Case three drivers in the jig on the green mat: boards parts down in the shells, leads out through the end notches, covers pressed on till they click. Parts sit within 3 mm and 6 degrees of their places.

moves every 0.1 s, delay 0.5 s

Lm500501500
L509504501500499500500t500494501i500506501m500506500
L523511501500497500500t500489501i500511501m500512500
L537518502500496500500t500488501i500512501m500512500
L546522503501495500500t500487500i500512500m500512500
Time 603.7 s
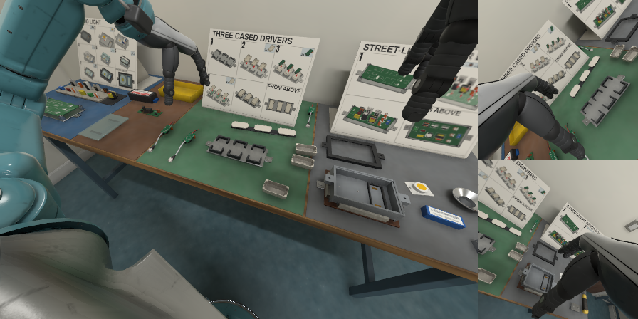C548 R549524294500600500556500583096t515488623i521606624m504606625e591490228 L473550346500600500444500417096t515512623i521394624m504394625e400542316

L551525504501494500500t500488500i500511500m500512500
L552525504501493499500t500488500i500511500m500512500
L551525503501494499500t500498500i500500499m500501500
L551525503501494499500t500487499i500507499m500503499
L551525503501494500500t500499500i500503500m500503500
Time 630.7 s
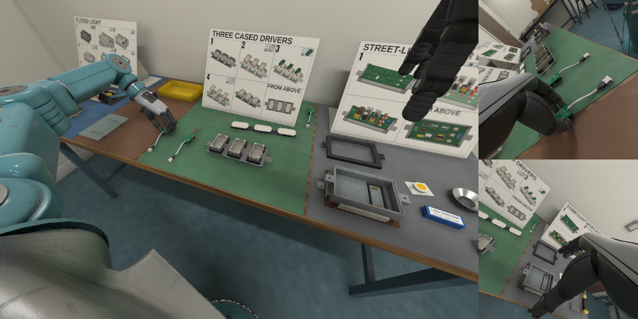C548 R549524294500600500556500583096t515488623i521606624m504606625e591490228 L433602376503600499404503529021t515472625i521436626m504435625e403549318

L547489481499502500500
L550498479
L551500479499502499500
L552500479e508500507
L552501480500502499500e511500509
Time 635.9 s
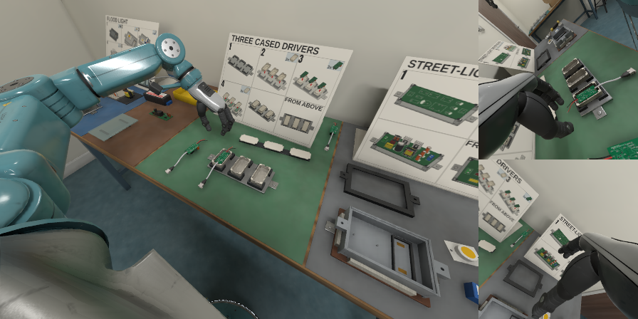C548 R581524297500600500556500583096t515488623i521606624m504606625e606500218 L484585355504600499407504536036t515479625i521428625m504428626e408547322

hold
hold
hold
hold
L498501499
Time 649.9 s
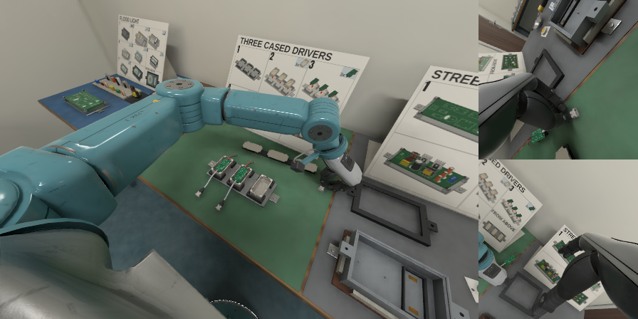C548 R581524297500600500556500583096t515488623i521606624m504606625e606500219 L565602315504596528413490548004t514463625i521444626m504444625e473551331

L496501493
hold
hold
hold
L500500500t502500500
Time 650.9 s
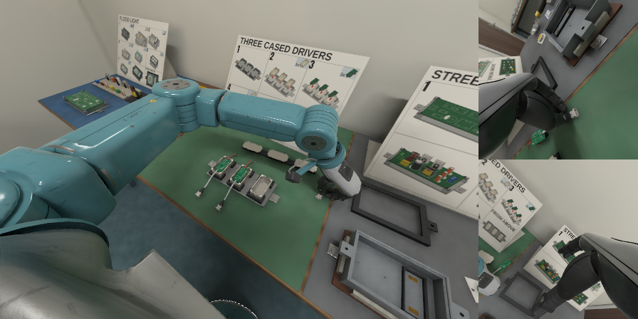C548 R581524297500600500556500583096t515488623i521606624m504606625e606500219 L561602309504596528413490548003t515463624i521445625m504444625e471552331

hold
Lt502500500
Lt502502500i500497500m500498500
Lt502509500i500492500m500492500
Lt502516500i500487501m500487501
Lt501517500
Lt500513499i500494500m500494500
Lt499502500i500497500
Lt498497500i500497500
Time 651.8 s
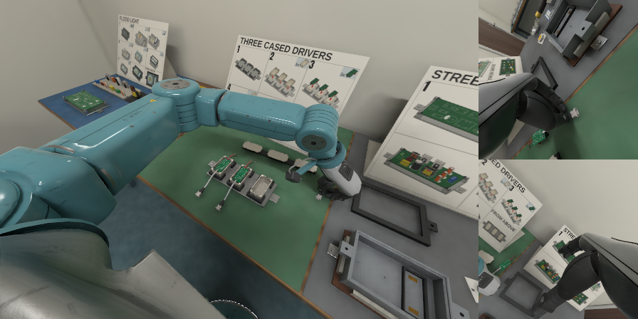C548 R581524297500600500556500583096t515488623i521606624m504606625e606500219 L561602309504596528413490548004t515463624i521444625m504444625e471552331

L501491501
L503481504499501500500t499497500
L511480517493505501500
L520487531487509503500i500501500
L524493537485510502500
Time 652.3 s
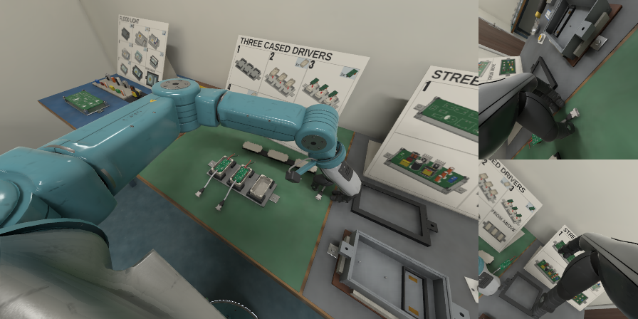C548 R581524297500600500556500583096t515488623i521606624m504606625e606500219 L561602309504596528413490548034t517480624i521432625m504431625e471552331

L523496534486510502500
L519499528488508501500
L514501521491506501500
L508502514495504500500
hold
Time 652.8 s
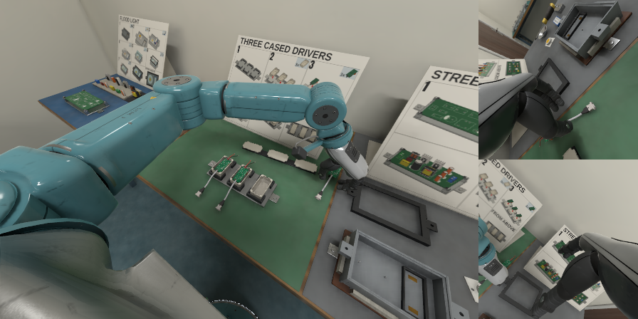C548 R581523297500600500556500583096t515488623i521606624m504606625e606500219 L565595316504598518416493554031t515476624i521430625m504431625e474550330

hold
L500502500t500501500i500499500m500499500
L498509498t500504500i500496500m500496500
L496515495m500496500
L495516495
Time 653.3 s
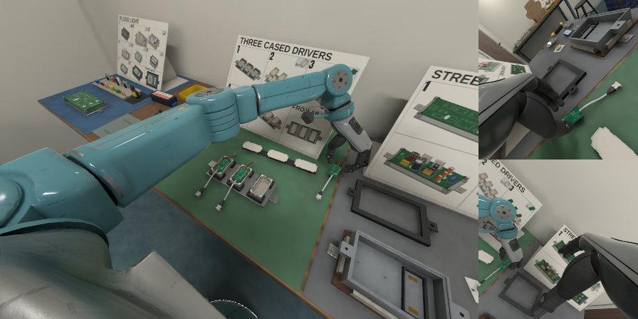C548 R581524297500600500556500583096t515488623i521606624m504606625e606500219 L574595327503600497425504566030t515476624i521431625m504431625e491551322

L496513496
L498508497
L499503499
L500501500500500501500
L500500500
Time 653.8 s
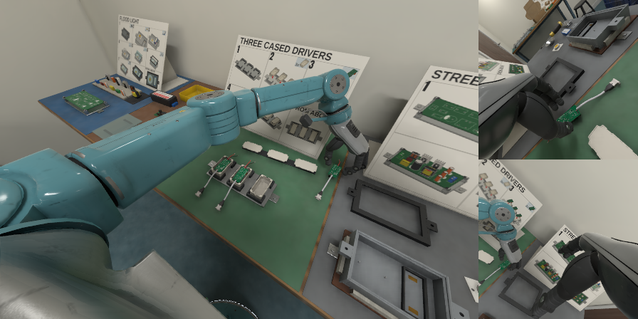C548 R581524297500600500556500583096t515488623i521606624m504606625e606500219 L573598327503600497425504566036t515479624i521428625m504428625e490554322

hold
Lt500497500i500503500m500503500
Lt500491500i500508500m500508500
L500499500500501500500t500498500i500501500m500501500
Lt500497500i500502500m500501500
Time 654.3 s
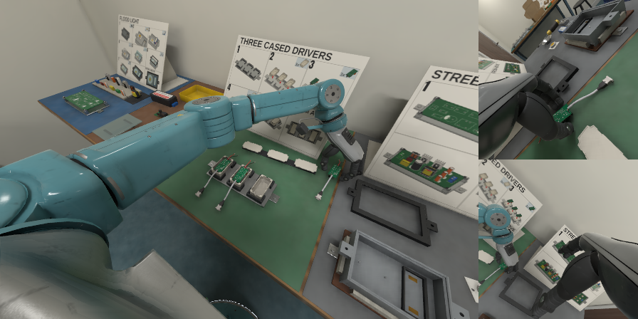C548 R581524297500600500556500583096t515488623i521606624m504606625e606500219 L572602326503600498425503566038t515480624i521427625m504427625e488556323

L500499500t500498500i500504500m500504500
Lt500496500m500505500
Lt500496500i500505500m500505500
Lt500501500i500501500m500501500
Lt500498499i500502499
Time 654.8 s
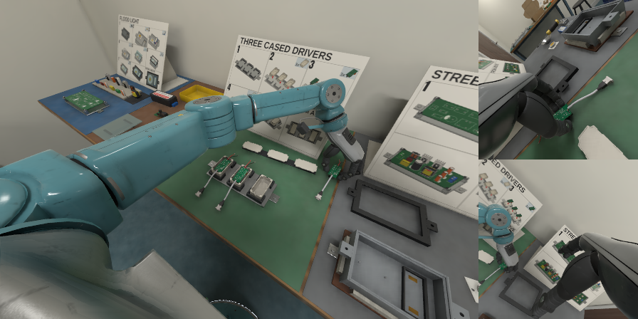C548 R581524297500600500556500583096t515488623i521606624m504606625e606500219 L572602326502600498425503566027t515474624i521432625m504432625e488556323

hold
L500498500t500496499i500503499m500501499
L499484500
L496469499i500502500e493483506
L483462496500499500500m500501500e477483514
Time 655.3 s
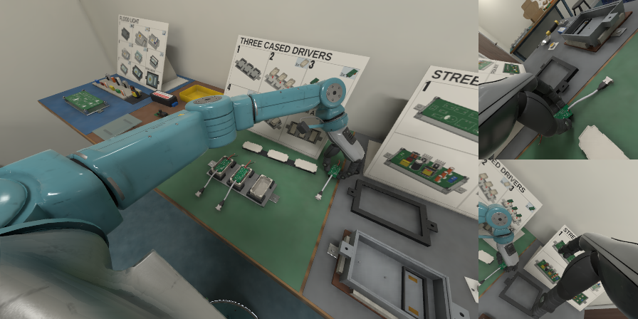C548 R581524297500600500556500583096t515488623i521606624m504606625e606500219 L572601326502600498425503566022t515473624i521436626m504435625e489556323

L469465492500497500500e461487520
L456477489499496500500e448494522
L449490486499496500500
L445499485499497501500
L444500485499497501500
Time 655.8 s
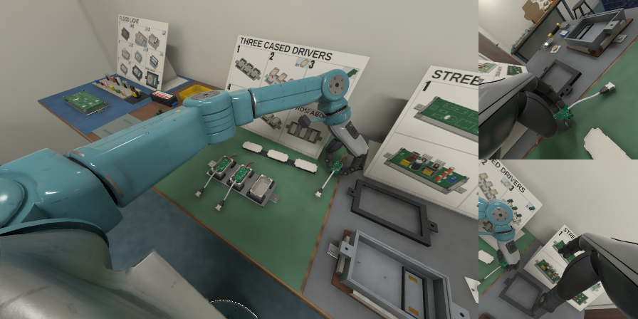C548 R581524297500600500556500583096t515488623i521606624m504606625e606500219 L571595325502600498425503566021t515472624i521436625m504436625e487552324

L445500485498496501500
L445501485498496501500e443500498
L448505485499497501500e446499494
L453509487499497501500e451501491
L466514490e464504491
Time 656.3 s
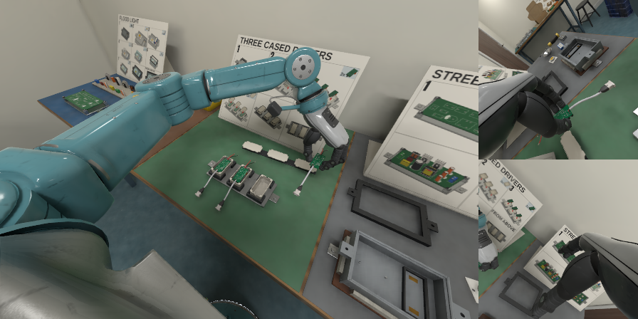C548 R581523297500600500556500583096t515488623i521606624m504606625e606500219 L549584319503600498421503562021t515472624i521436625m504436625e461550333

L479516494499499501500
L491511497
hold
hold
hold
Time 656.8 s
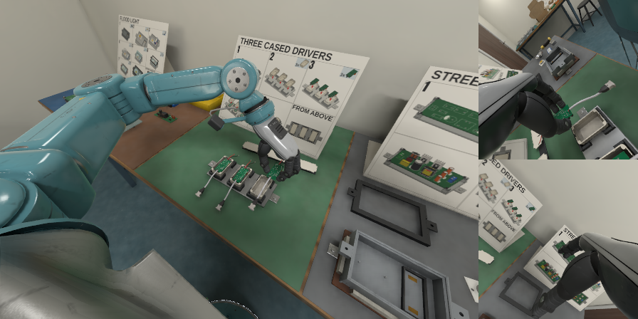C548 R581524297500600500556500583096t515488623i521606624m504606625e606500219 L522586312502600498417503556021t515472624i521436625m504436625e432550332

L500507500499500500500
L500512500498499500500
L500513501
L500510500
L500506500499500500500
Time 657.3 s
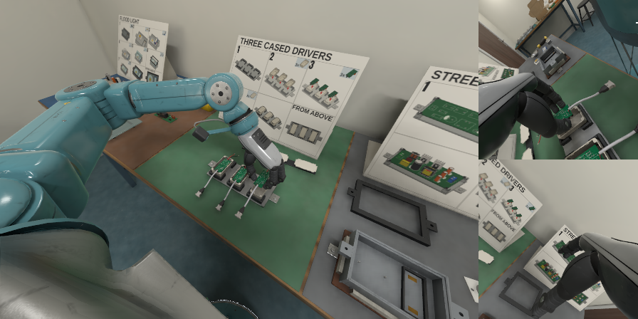C548 R581524297500600500556500583096t515488623i521606624m504606625e606500219 L516591310502600497417503555021t515472624i521436625m504436625e426552330

L500502500
hold
hold
Lt501499500i500501500
Lt500499500i500501500m500499500
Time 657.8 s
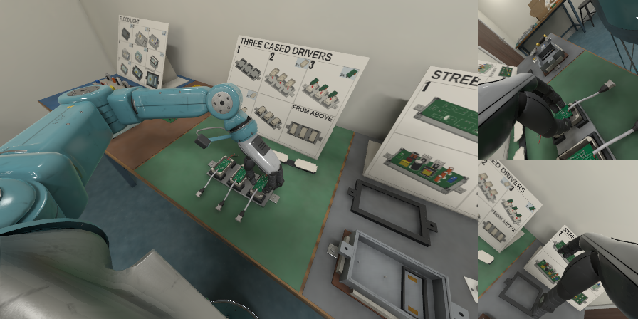C548 R581524297500600500556500583096t515488623i521606624m504606625e606500219 L516596310502600495416504555021t515472624i521436625m504436625e426554330

Lt500501500i500499500
Lt500502500i500498500m500498500
Lt500503500i500497500m500497500
Lt500503500i500497500m500496500
Lt500504500i500493500m500494500
hold
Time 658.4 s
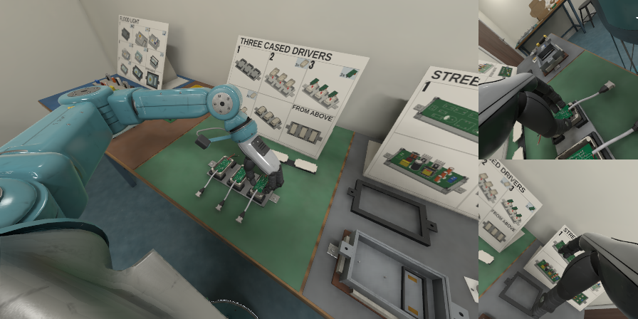C548 R581524297500600500556500583096t515488623i521606624m504606625e606500219 L516596310502600494416505554022t515473624i521436626m504435625e426555330

hold
hold
L504495497501500500500
L512486492502500500500
L519483489502501499500
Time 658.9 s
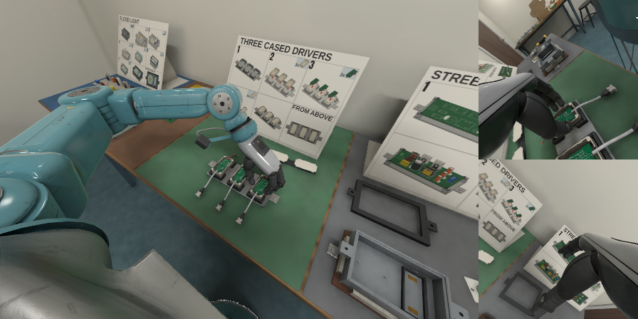C548 R581524297500600500556500583096t515488623i521606624m504606625e606500219 L516596310502600494416505554032t515477624i521430626m504430625e426555330

L521489487502501499500
L516495490502501499500
L508499495
hold
hold
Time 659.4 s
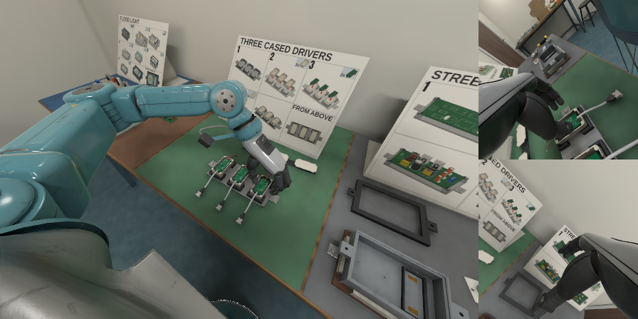C548 R581524297500600500556500583096t515488623i521606624m504606625e606500219 L519593308502600496416504555035t515478624i521427626m504428625e428554331

L489501512498500497500
L479502524497500495500
L471504532495500493500e460501488
L470505534495500492500
L476508528496500494500
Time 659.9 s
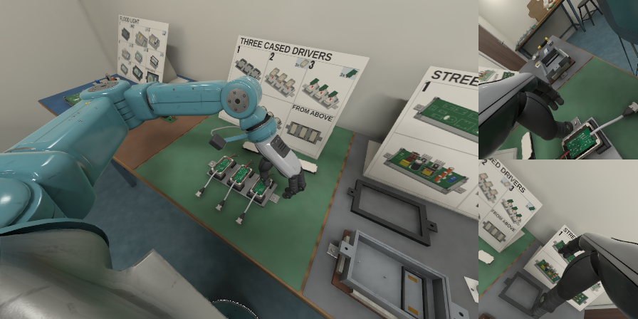C548 R581524297500600500556500583096t515488623i521606624m504606625e606500219 L525591305503600498417504556035t515478624i521427626m504428625e435553333

L484510518497500497500
L493510509
L498508503
L501505499500500500500
L503502498
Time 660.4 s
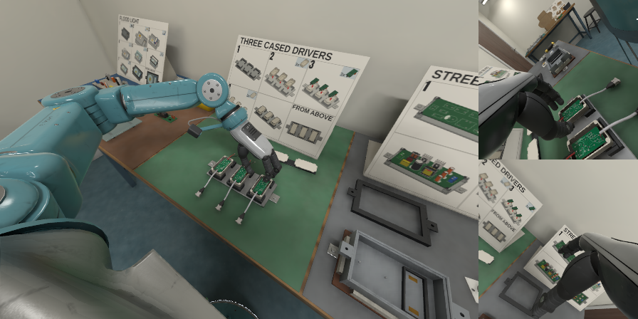C548 R581524297500600500556500583096t515488623i521606624m504606625e606500219 L513592318514599491418516555035t515478624i521427626m504428625e420554328

L504502497t500501501
L504502497
L501502499
L498503501
L496503502t501498500
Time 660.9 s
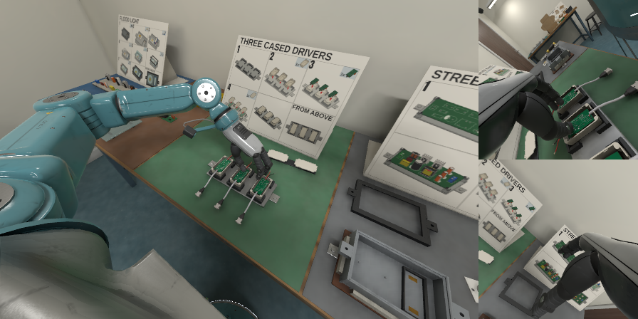C548 R581523297500600500556500583096t515488623i521606624m504606625e606500219 L511595321516598489419519555036t515478624i521427626m504428625e416555326

L496503502
L499503501
L502501499
L502496498t500504500
L501490497500500500500
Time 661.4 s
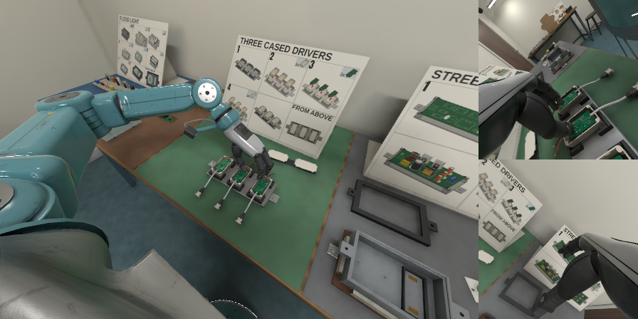C548 R581524297500600500556500583096t515488623i521606624m504606625e606500219 L511595321516598489418519555036t515478625i521427626m504428625e417556326

L501488491503500504500
L501491484506500508500t500499500
L502494482506500509500t500499500
L501495485505500507500
L500497492503500504500
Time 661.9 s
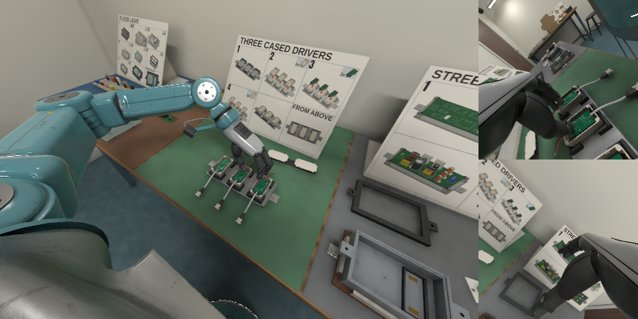C548 R581524297500600500556500583096t515488623i521606624m504606625e606500219 L511594321515598489418519555036t515479625i521427626m504428625e417555326

hold
hold
hold
L510494504500489500500t500506500i500495500m500494500
L520490509500477500500e505492503
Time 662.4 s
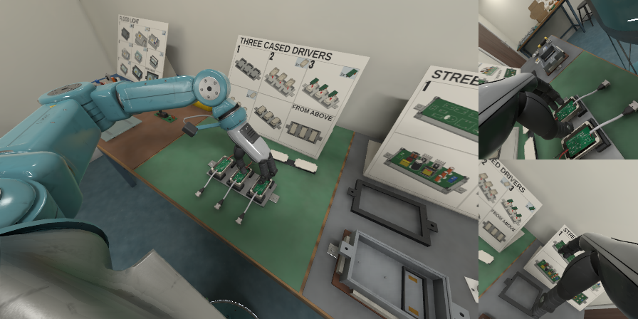C548 R581524297500600500556500583096t515488623i521606624m504606625e606500219 L511590314504600498417504556036t515479624i521427626m504428625e420552328

L527490513500468500500e511490505
L531493515500463500500
L534497516500461499500
L535499517500460499500
L534500516500460499500
L535499516501460499500
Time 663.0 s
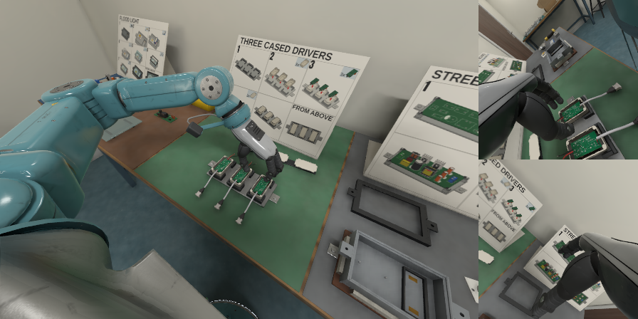C548 R581524297500600500556500583096t515488623i521606624m504606625e606500219 L515588316503600499409503542044t515483624i521424626m504423625e422551329

L535500517501459500500
L534502517501460500500e555498502
L532509516501462500500e554500497
L529515514501466500500e550505493
L520519509501476500500e536509493
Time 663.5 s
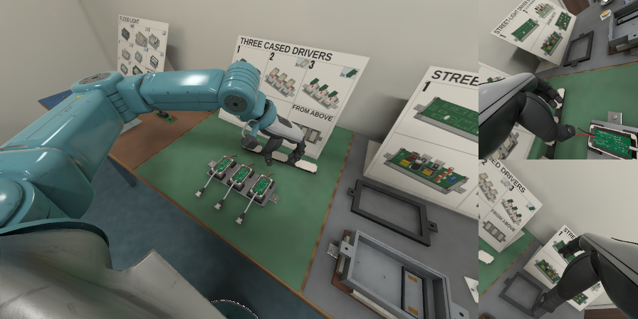C548 R581524297500600500556500583096t515488623i521606624m504606625e606500219 L532587324503600500404503474047t515484624i521422626m504422625e436549333

L511520505501486500500
L504513503501493500500
L501505501500498500500
hold
hold
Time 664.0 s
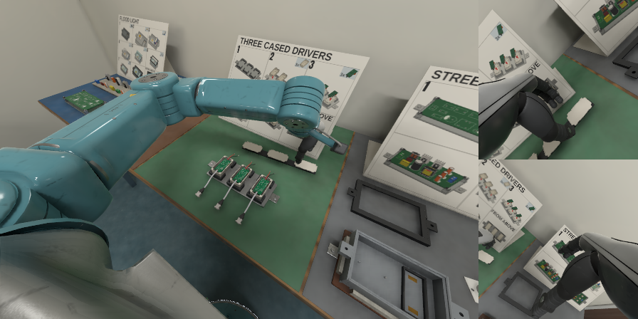C548 R581524297500600500556500583096t515488623i521606624m504606625e606500219 L549590333502600502443503418047t515484624i521422626m504422625e464550333

L502508499
L504516497
L505518497
L504514497
L502508498
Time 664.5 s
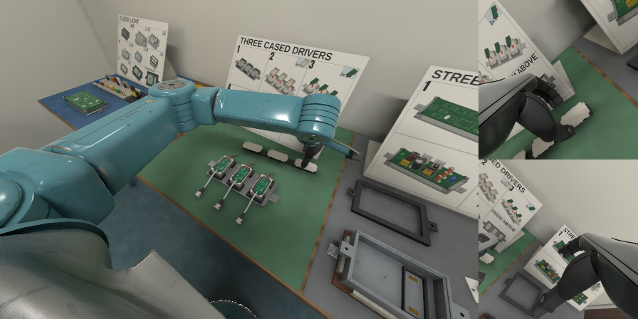C548 R581523297500600500556500583096t515488623i521606624m504606625e606500219 L552595334502600503454504411047t515484624i521422626m504422625e469552332

hold
hold
Lt500496500i500504500m500502500
Lt500494500i500506500m500505500
Lt500494500i500506500
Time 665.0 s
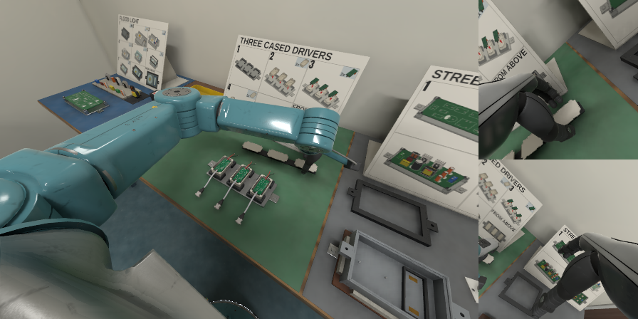C548 R581523297500600500556500583096t515488623i521606624m504606625e606500219 L554601333502600503454503411047t515484624i521422626m504422625e471556330

Lt500495500i500505500m500505500
Lt500496500m500505500
Li500503499m500501500
L500498500i500503499
L498486500500501500500t500496499i500504499m500501500
L496473498500505500500m500501500
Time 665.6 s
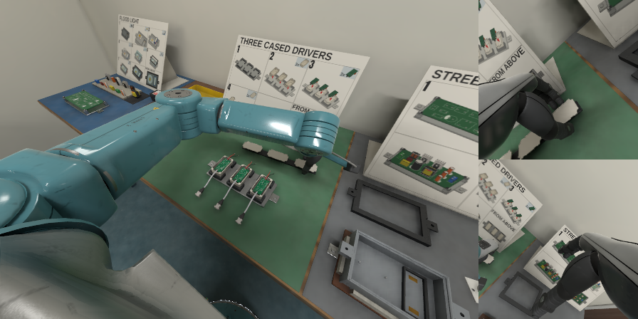C548 R581523297500600500556500583096t515488623i521606624m504606625e606500219 L554602333502600503454503411038t515479624i521428626m504426625e471556330

L489466493500515500500e480480507
L481466489500525500500e467480509
L477476488500529500500e459487508
L476488487499531500500
L476495486499532500500
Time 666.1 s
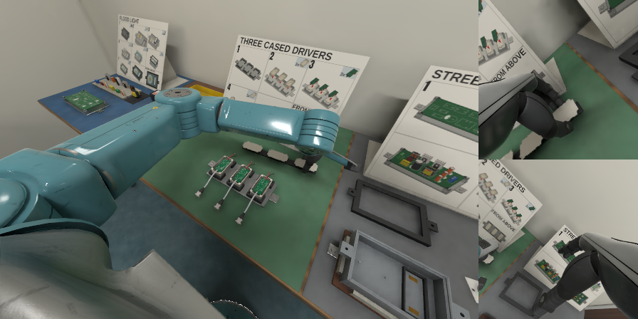C548 R581523297500600500556500583096t515488623i521606624m504606625e606500219 L554600333502600503453503412033t515477625i521430625m504429625e471555331

L476499486499532500500
L476501486499531500500
L476501486499531500500
L476500486499532500500
L476500487499532500500
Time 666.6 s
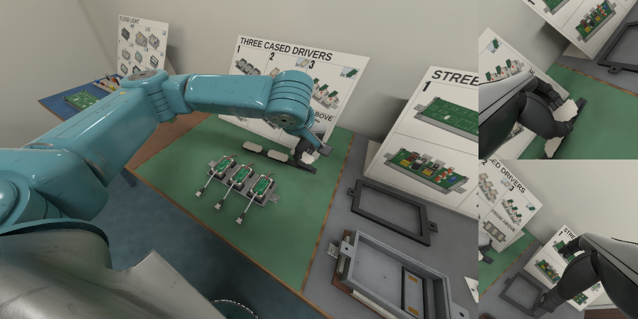C548 R581524297500600500556500583096t515488623i521606624m504606625e606500219 L545586328503600502421504438032t515477624i521431625m504429625e454548334

L477501487499531500500
L477503487499531500500
L478505487499530500500
L480509488499527501500e492503498
L484513491499521501500
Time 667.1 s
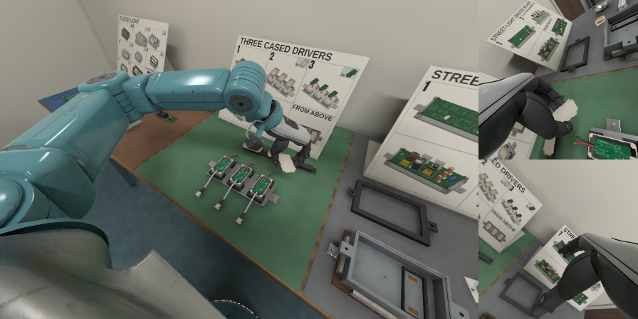C548 R581524297500600500556500583096t515488623i521606624m504606625e606500219 L532586320504600500400504491032t515477624i521431625m504429625e436549333

L489515494499514501500
L495510497499507500500
hold
hold
L500507500501499501500
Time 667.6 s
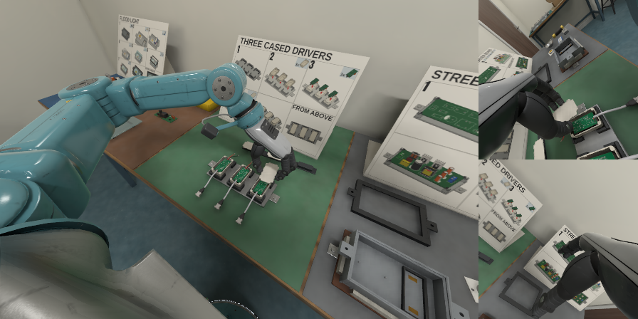C548 R581524297500600500556500583096t515488623i521606624m504606625e606500219 L520587313503600497410504544032t515477624i521431625m504429625e428551331

L499514500502498501500
L499515500502497500500
L500511500
L500507500501501500500
L500503500501503500500t502497500
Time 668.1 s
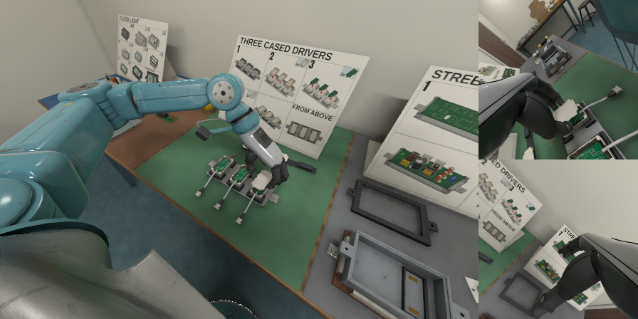C548 R581523297500600500556500583096t515488623i521606624m504606625e606500219 L517591312503600496417504555032t515477624i521431625m504429625e427552330

L500501500500505500500
L500500500500505500500
L500501500500501500500
L500501500500497500500
hold
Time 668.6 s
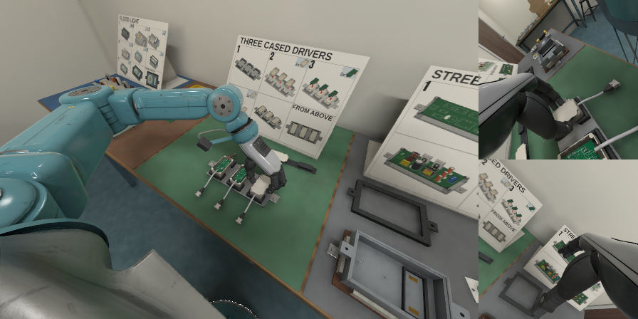C548 R581523297500600500556500583096t515488623i521606624m504606625e606500219 L517597312502600499416503554032t515477624i521431625m504429625e426554330

Lt499496499
L500500500
hold
Lt500497500i500502500
Lt500499500i500501500
